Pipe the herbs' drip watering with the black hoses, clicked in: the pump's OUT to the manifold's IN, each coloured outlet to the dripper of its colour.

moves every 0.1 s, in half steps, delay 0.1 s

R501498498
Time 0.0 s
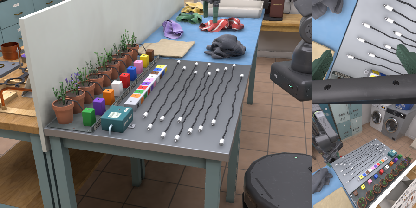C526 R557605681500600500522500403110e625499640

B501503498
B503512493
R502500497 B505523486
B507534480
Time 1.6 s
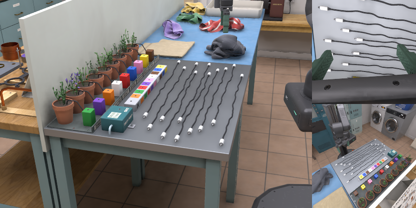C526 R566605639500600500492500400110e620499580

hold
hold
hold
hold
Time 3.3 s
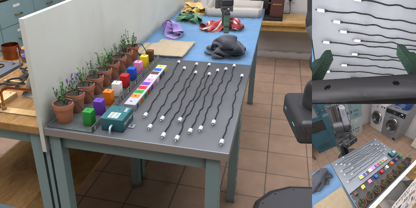C526 R567605639500600500491500400110e624510575

Re511538491
Re510538492
Re510538492
Re510538492
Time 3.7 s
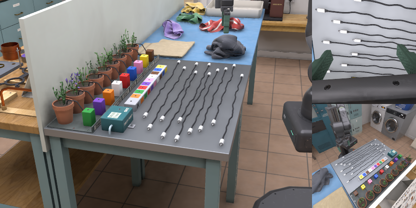C526 R567605639500600500491500400110e626519573

Re509538494
Re506538495
Re506538495
R501500498e506538495
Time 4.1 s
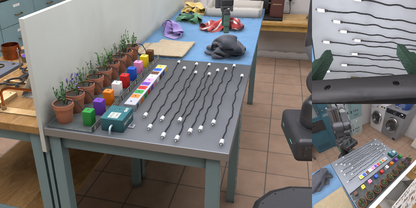C526 R567604639500600500491500400110e628527572

Re505538496
Re505538496
R501500498e504532498
Re501526498
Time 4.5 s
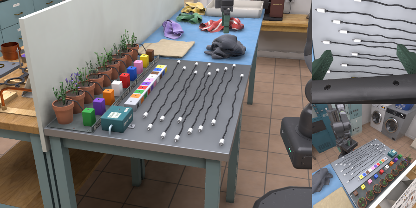C526 R567605639500600500491500400110e629535571

Re501520498
hold
Re500510500
hold
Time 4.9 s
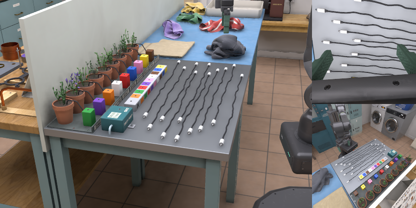C526 R567604639500600500491500400110e629538571

hold
hold
hold
R474512477493514495491
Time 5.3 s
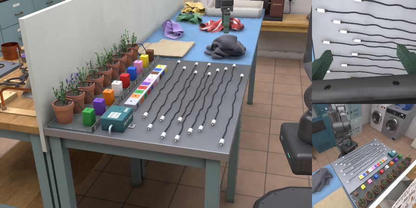C526 R567605639500600500491500400110e629538571

R449522458487526491483
R437526450484530489500
R440524449484532489474
R440524449485532490500
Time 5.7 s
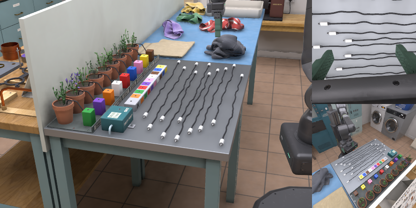C526 R556609630506599490473492404085e620541575

R439524451485532490491
R439524451484532489500
R440524449482532490492
R439522448484532491500
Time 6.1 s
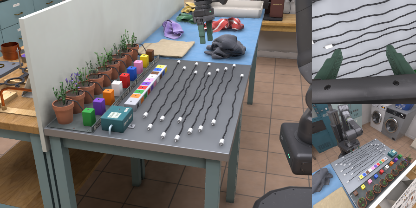C526 R543615620511597476449485415067e608545578

R439522451485532490491
R439522451484532489500
R437522450482530490492
R437522450484530491500
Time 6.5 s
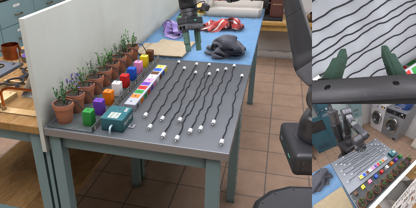C526 R529620609511592463429481432050e598550580

R439522451485532490491
R439520451485532490500
R437520450484532491491
R437522450484532491500
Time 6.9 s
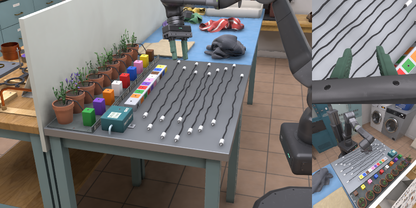C526 R515625598508586450414481453032e588556581

R436522451482532490492
R439522451482532490500
R445526450485532490496
R451530447485532490500
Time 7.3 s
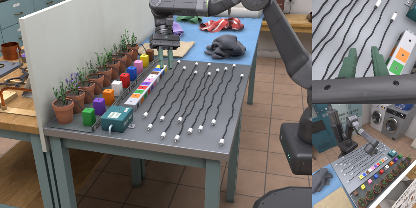C526 R501630587501579439404484477020e581561581

R458534445484532491500
R466538443484532491500
R473542440485532490500
R477546441485532490500
